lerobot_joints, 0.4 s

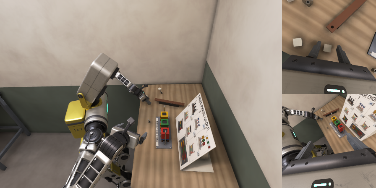R joints 93 109 -45 128 -30 79 -17, 245 -264 394, 38 72 -58, 83 -54 -13, 110. L joints 78 80 -104 129 -145 55 73, 419 317 39, 59 3 -81, 7 -100 1, 52. Torso joints 420. Base. Camera 251 -742 988, 8 77 -63, 98 -16 -8
{"right_j1.pos": 93.4, "right_j2.pos": 109.4, "right_j3.pos": -44.8, "right_j4.pos": 127.6, "right_j5.pos": -29.8, "right_j6.pos": 78.9, "right_j7.pos": -17.1, "right_grip.pos": 100, "left_j1.pos": 78.5, "left_j2.pos": 80.4, "left_j3.pos": -104.4, "left_j4.pos": 129.4, "left_j5.pos": -144.6, "left_j6.pos": 55.2, "left_j7.pos": 72.8, "left_grip.pos": 47, "t1.pos": 420.2, "forward.pos": 0.0, "left.pos": 0.0, "turn_left.pos": 0.0}

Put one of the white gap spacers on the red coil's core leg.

{"right_j1.pos": 93.4, "right_j2.pos": 109.4, "right_j3.pos": -44.8, "right_j4.pos": 127.6, "right_j5.pos": -29.7, "right_j6.pos": 78.9, "right_j7.pos": -17.1, "right_grip.pos": 100, "left_j1.pos": 76.3, "left_j2.pos": 78.9, "left_j3.pos": -105.2, "left_j4.pos": 127.7, "left_j5.pos": -147.6, "left_j6.pos": 54.3, "left_j7.pos": 74.7, "left_grip.pos": 40, "t1.pos": 420.2, "forward.pos": 0.0, "left.pos": 0.0, "turn_left.pos": 0.0}
